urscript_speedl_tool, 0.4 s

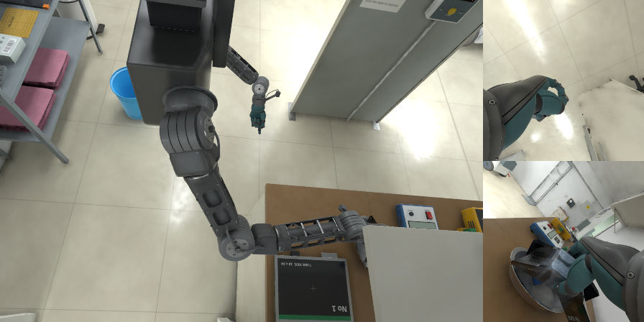R 615 952 162, 34 91 -23, 94 -31 14, 36, tips 15 21 124, 21 72 126, 4 71 125, -12 70 121. L 271 1189 714, 13 41 -90, 7 -91 -40, 0, tips 33 -78 94, 29 -110 121, 6 -40 64, -10 -37 59. Base. Camera 1910, 13 90 42, 99 -15 0

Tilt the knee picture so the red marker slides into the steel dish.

speedl(in_tool([0.004, -0.007, 0.010, -0.12, 0.00, -0.01]), a=5) # right
rq_move(201) # right
set_thumb([0.000, 0.000, 0.000]) # right
set_index([0.000, 0.000, 0.000]) # right
set_middle([0.000, 0.000, 0.000]) # right
set_ring([0.000, 0.000, 0.000]) # right
speedl(in_tool([0.000, 0.000, 0.000, 0.00, 0.00, 0.00]), a=5) # left
rq_move(255) # left
set_thumb([0.000, 0.000, 0.000]) # left
set_index([0.000, 0.000, 0.000]) # left
set_middle([0.000, 0.000, 0.000]) # left
set_ring([0.000, 0.000, 0.000]) # left
set_base([0.000, 0.000, 0.000])
